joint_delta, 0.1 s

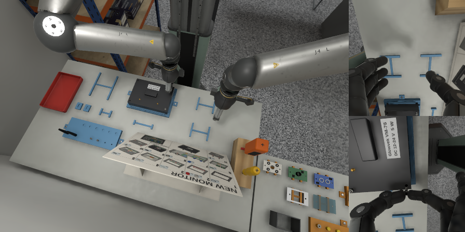R joints 67 5 -118 113 -70 -33 19, 244 -4 76, 0 0 -100, -100 1 0, 3, tips 0 -12 129, 23 89 139, 0 9 131, -23 95 136. L joints 85 47 -125 126 -60 -25 -23, 330 226 129, -1 0 -100, 99 -11 -1, 69, tips 0 44 145, 23 -43 147, 0 -43 147, -23 -43 147. Torso joints 924. Base. Camera 642 134 789, -33 -11 -94, -27 96 -2

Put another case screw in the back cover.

R497489498487492505504498t500503498i500500500m500495498r500500500 L500501500500501500499501t500500500 B500500500
